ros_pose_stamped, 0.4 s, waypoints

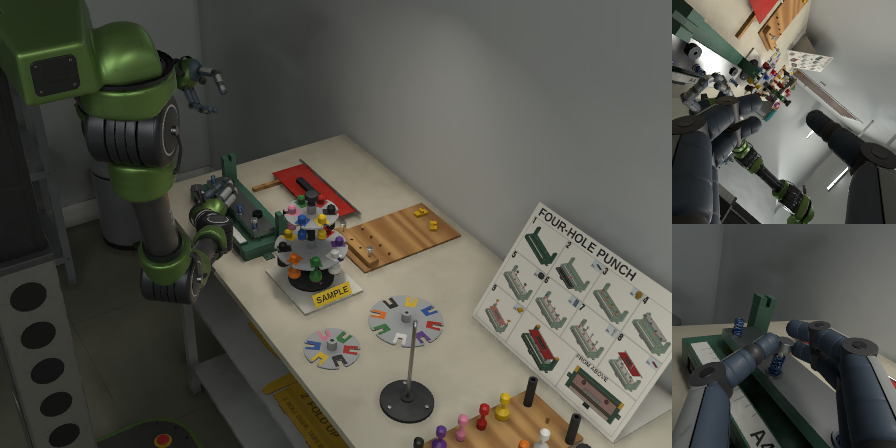R 451 295 898, 71 71 4, 63 -66 41, 8, tips 0 -13 145, 12 11 145, -12 13 147. L 518 455 1057, 27 -91 -31, 58 -11 81, 40, tips 0 29 146, 12 -28 146, -12 -28 147. Base. Camera -256 -1315 2038, 45 68 -58, 84 -53 2
right_pose: {position: {x: 0.4510, y: 0.2947, z: 0.8976}, orientation: {x: -0.570, y: -0.393, z: -0.709, w: 0.132}}
right_gripper: {position: 0.0080}
right_thumb: {thumb_x: 0.0000, thumb_y: -0.0131, thumb_z: 0.1450}
right_index: {index_x: 0.0115, index_y: 0.0107, index_z: 0.1454}
right_middle: {middle_x: -0.0115, middle_y: 0.0133, middle_z: 0.1471}
left_pose: {position: {x: 0.5176, y: 0.4551, z: 1.0566}, orientation: {x: 0.740, y: 0.329, z: -0.076, w: 0.581}}
left_gripper: {position: 0.0398}
left_thumb: {thumb_x: 0.0000, thumb_y: 0.0290, thumb_z: 0.1456}
left_index: {index_x: 0.0115, index_y: -0.0278, index_z: 0.1464}
left_middle: {middle_x: -0.0115, middle_y: -0.0280, middle_z: 0.1467}
base: {forward: 0.0000, left: 0.0000, turn_left: 0.000}

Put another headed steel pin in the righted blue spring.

right_pose: {position: {x: 0.4515, y: 0.2948, z: 0.8900}, orientation: {x: -0.570, y: -0.393, z: -0.710, w: 0.132}}
right_gripper: {position: 0.0000}
right_thumb: {thumb_x: 0.0000, thumb_y: -0.0097, thumb_z: 0.1439}
right_index: {index_x: 0.0115, index_y: 0.0103, index_z: 0.1453}
right_middle: {middle_x: -0.0115, middle_y: 0.0091, middle_z: 0.1458}
left_pose: {position: {x: 0.5170, y: 0.4554, z: 1.0567}, orientation: {x: 0.743, y: 0.328, z: -0.071, w: 0.579}}
left_gripper: {position: 0.0396}
left_thumb: {thumb_x: 0.0000, thumb_y: 0.0291, thumb_z: 0.1456}
left_index: {index_x: 0.0115, index_y: -0.0273, index_z: 0.1469}
left_middle: {middle_x: -0.0115, middle_y: -0.0281, middle_z: 0.1467}
base: {forward: 0.0001, left: -0.0005, turn_left: 0.000}
